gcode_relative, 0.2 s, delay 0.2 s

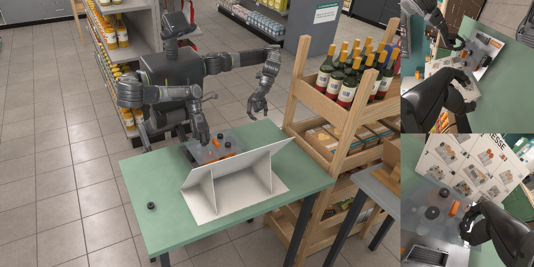R 377 -17 100, -1 1 -100, 99 -15 -1, 21, tips 15 28 124, 23 65 125, 6 64 125, -10 43 56, -22 42 51. L 418 258 172, 48 4 -88, 6 99 9, 45, tips 15 -17 124, 24 -76 125, 6 -77 125, -10 -40 66, -21 -39 59. Base. Camera 1319 -508 992, -70 35 -63, 46 89 -1

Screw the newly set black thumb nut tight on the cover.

T1 G91 G1 X0.0 Y0.6 Z-0.1 A-0.2 B-0.1 C-10.0 S22.6
T1 M100 (thumb) -1.5 -9.6 2.0
T1 M100 (index) 0.5 5.1 1.4
T1 M100 (middle) 0.0 4.7 1.5
